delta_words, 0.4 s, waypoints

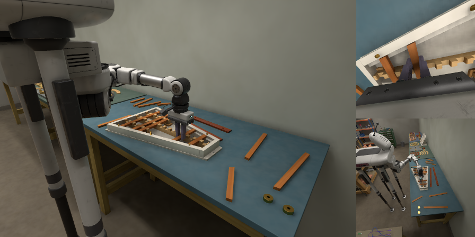R 9 423 805, 0 100 0, -75 0 66, 18. Base. Camera 468, 0 39 92, 100 1 0

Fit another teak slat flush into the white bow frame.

R right 0 tipaway 0 open 15 B500500500
